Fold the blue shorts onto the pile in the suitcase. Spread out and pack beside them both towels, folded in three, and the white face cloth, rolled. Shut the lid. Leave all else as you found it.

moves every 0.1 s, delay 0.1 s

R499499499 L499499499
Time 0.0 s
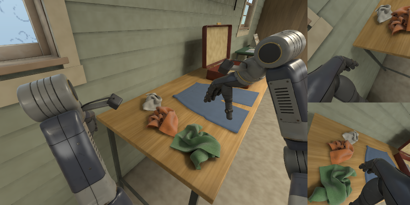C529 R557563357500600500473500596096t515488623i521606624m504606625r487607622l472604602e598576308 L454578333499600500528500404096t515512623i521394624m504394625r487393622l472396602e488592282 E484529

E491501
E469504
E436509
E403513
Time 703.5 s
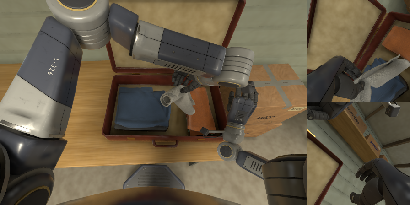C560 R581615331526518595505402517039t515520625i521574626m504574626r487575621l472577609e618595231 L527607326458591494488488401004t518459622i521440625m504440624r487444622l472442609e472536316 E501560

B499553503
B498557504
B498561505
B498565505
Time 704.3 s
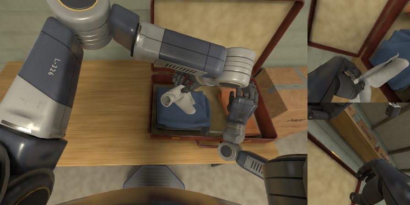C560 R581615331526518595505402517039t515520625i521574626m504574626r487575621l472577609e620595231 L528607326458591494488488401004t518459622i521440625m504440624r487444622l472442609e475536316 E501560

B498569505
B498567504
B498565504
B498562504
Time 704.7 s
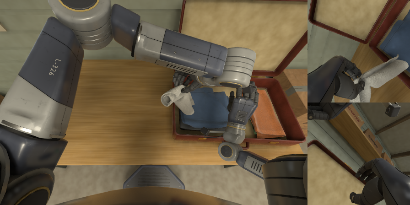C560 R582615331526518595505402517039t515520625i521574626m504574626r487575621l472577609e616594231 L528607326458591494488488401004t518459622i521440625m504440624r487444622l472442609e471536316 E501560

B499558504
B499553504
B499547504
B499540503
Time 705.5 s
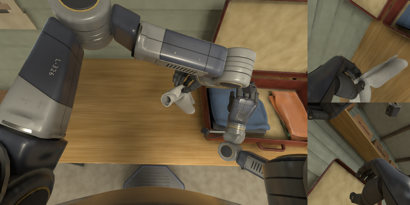C560 R582614331526518595505402517039t515520625i521574626m504574626r487575621l472577609e617595231 L528607326459591494488488401004t518459622i521440625m504440624r487444622l472442609e472536316 E501560

hold
hold
hold
hold
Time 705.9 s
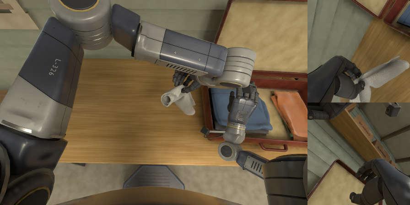C560 R582615331526518595505402517039t515520625i521574626m504574626r487575621l472577609e616595231 L528607326458591494488488401004t518459622i521440625m504440624r487444622l472442609e471536316 E501560

hold
hold
hold
hold
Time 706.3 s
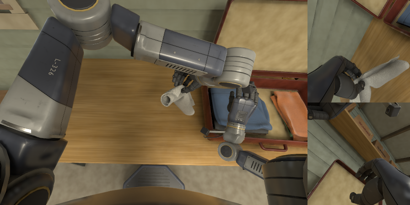C560 R581614331526518595505402517039t515520625i521574626m504574626r487575621l472577609e616595231 L528607326459591494488488401004t518459622i521440625m504440624r487444622l472442609e471536316 E501560

hold
hold
hold
hold
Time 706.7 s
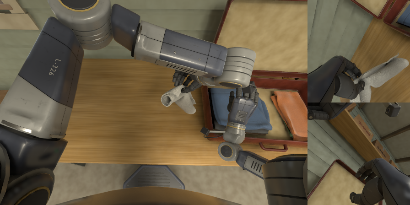C560 R581615331526518595505402517039t515520625i521574626m504574626r487575621l472577609e616595231 L528607326458591494488488401004t518459622i521440625m504440624r487444622l472442609e471536316 E501560

hold
hold
hold
hold
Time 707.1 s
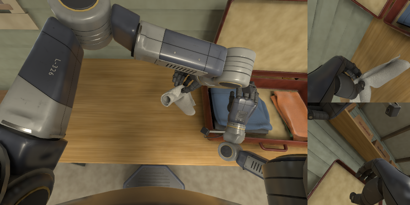C560 R581615331526518595505402517039t515520625i521574626m504574626r487575621l472577609e616595231 L528607326458591494488488401004t518459622i521440625m504440624r487444622l472442609e471536316 E501560

hold
hold
L498506499
L498513498501501499500
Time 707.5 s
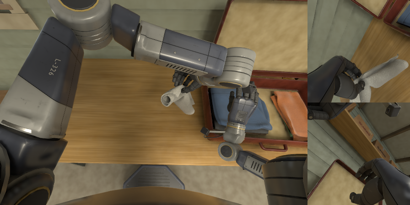C560 R581615331526518595505402517039t515520625i521574626m504574626r487575621l472577609e616595231 L528607326458591494488488401004t518459622i521440625m504440624r487444622l472442609e471536316 E501560

L498517498
L498519498500501499500
L498521498500502499500
L497521498501502499500e502508501
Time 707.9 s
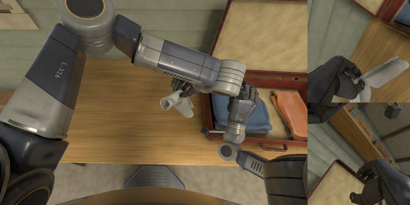C560 R581615331526518595505402517039t515520625i521574626m504574626r487575621l472577609e616595231 L528616326459591495486489402004t518459622i521440625m504440624r487444622l472442609e471540317 E501560

L496522498501502499500
L496523498501502499500
L495524498501502499500
L494524498501502499500
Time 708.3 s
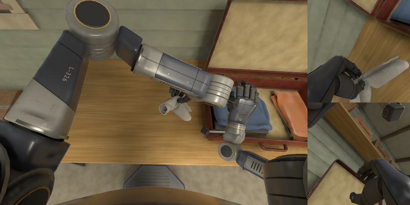C560 R581615331526518595505402517039t515520625i521574626m504574626r487575621l472577609e616595231 L526626326460592498483490402004t518459622i521440625m504440624r487444622l472442609e471544318 E501560

L493523498501502499500e498511502
L492523498501503499500e499508501
L492522498501503498500
L491520498501502498500
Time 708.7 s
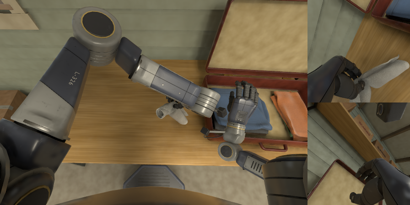C560 R581615331526518595505402517039t515520625i521574626m504574626r487575621l472577609e616594231 L524636325461592500479491403004t518459622i521440625m504440624r487444622l472442609e471549319 E501560

L489519498501502498500
L488518499501502497500
L484515499501502496500
L480513499502502495500e483502504
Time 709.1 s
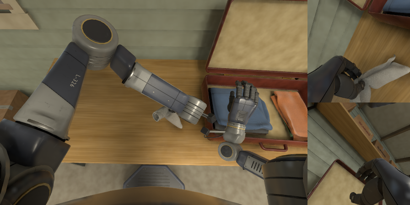C560 R581614331526518595505402517039t515520625i521574626m504574626r487575621l472577609e616594231 L519645325465594502476493403004t518459622i521440625m504440624r487444622l472442609e467554320 E501560

L478512498502502495500e480501504
L476512498501502495500e477502504
L476514499500501495500e477503504
L477515499500501495500
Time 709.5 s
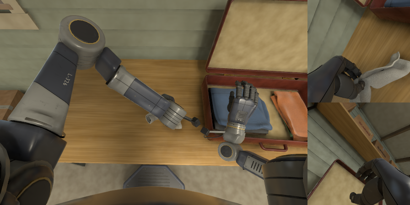C560 R581614331526518595505402517039t515520625i521574626m504574626r487575621l472577609e616594231 L509652325473596505472497404004t518458622i521440625m504440624r487444622l472442609e456555322 E501560

L478517498500501495500e475512501
L478519498501501495500e469523499
L478521498501501495500e466526497
L478522499500500495500e465529493
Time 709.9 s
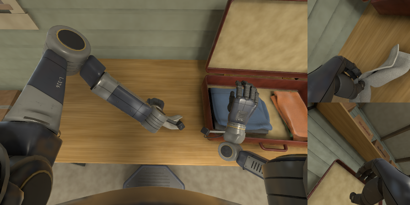C560 R582615331526518595505402517039t515520625i521574626m504574626r487575621l472577609e616594231 L500660325481598506471500404004t518458622i521440625m504440624r487444622l472442609e443564322 E501560

L480521499500500495500e464529490
L482520499500501495500e466528487
L485519499500501496500e469525486
L486518499500500496500e474521486
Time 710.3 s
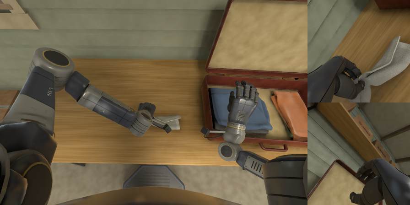C560 R582615331526518595505402517039t515520625i521574626m504574626r487575621l472577609e617594231 L494668325487599505470501405004t518458622i521440625m504440624r487444622l472442609e432573318 E501560

L488517499500500495500e479516487
L489516500501500495500e479516486
L490514500501500496500e479518484
L492513500500500496500e483514486
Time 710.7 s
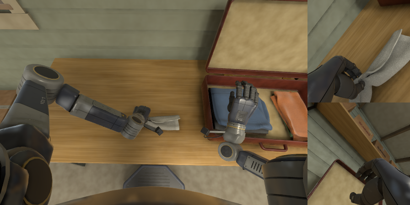C560 R582615331526518595505402517039t515520625i521574626m504574626r487575621l472577609e616594231 L489676325494600506470503405004t518458622i521440625m504440624r487444622l472442609e421581312 E501560

L493512500500500497500e487511488
L494511499500500497500e489511488
L494510499500500497500e489511488
L495508499500500497500e491510489
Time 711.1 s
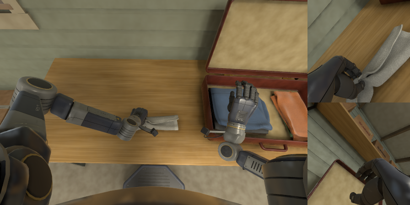C560 R582615331526518595505402517039t515520625i521574626m504574626r487575621l472577609e617594231 L487681325498600505470504405004t518458622i521440625m504440624r487444622l472442609e415587306 E501560

L497505499e495506493
hold
hold
hold
hold
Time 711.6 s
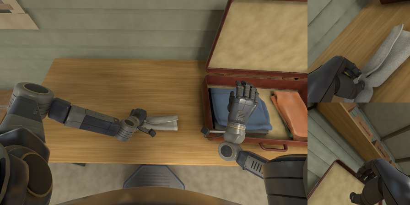C560 R582615331526518595505402517039t515520625i521574626m504574626r487575621l472577609e616594231 L486683325500600505470505405004t518458622i521440625m504440624r487444622l472442609e412590303 E501560

hold
Lt498494498i500506498
Lt498500500i500503498m500501500r500497500l500497500
L499499499t497512502i500495500m500494501r500492500l499490500
Lt497515502i500493500m500493501r500489500l500492500
L499498500t498516502i500491501m500491501l500491500
L500497500t499515501i500490500m500491500r500491500l501491500
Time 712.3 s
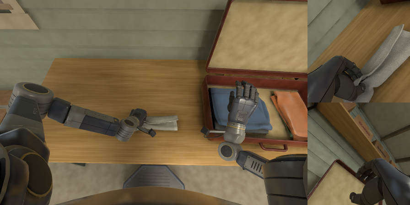C560 R582615331526518595505402517039t515520625i521574626m504574626r487575621l472577609e616595231 L486683325500600505470505405017t516468624i521436625m504436625r487436622l471434609e412590303 E501560

L499492499t500508500i500494500m500494500
L497485497m500496500r500495500l501495500
L495479496t500501500i500498500m500498500r500496500l500497500
L494476496e491483503
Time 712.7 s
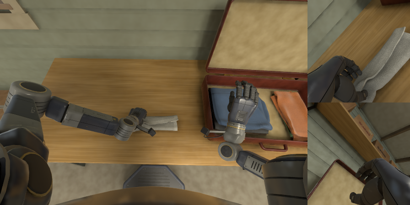C560 R582615331526518595505402517039t515520625i521574626m504574626r487575621l472577609e616594231 L486679324500600505470505405038t515480624i521427625m504427625r487428622l472425609e411588304 E501560

L492475497t500498500i500501500m500501500r500501500l500501500e491481503
L491477497t500498500e489482500
L490479497t500497500i500501500m501500500r500504500l500503500e489482499
L489481497t500493499i500503500m500501500r500502500
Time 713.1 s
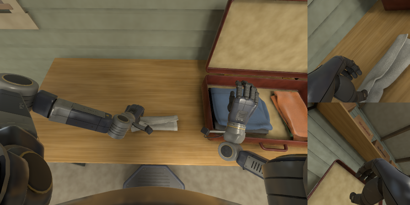C560 R582614331526518595505402517039t515520625i521574626m504574626r487575621l472577609e617594231 L483669323500600505471505405037t515479624i521427625m504427625r487427622l472425609e406580304 E501560

L489483497t500499500i500501500r500502500l500502500
L490485497t500496500i500503500m500502500
L493489498t500501500m500503500r500501500
Lt500496500i500502500m500501500l500501500
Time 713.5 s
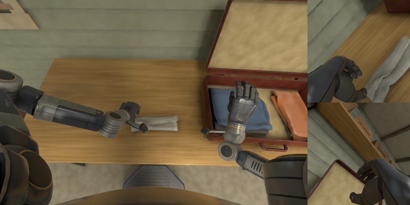C560 R582615331526518595505402517039t515520625i521574626m504574626r487575621l472577609e617594231 L478661323500600505471505405032t515476624i521429625m504428625r487429622l472427609e401573303 E501560

Lt500501500m500502500
Lm500501500
hold
Le496507494
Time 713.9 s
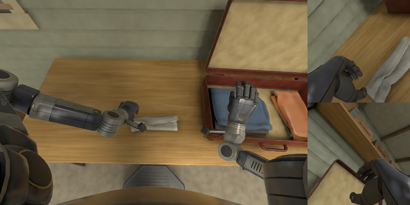C560 R582615331526518595505402517039t515520625i521574626m504574626r487575621l472577609e617595231 L477660323500600505471505405029t515475624i521431625m504431625r487430622l472428609e400572302 E501560

L499500498e487522479
Le484533468
Le486536463
Le490536461
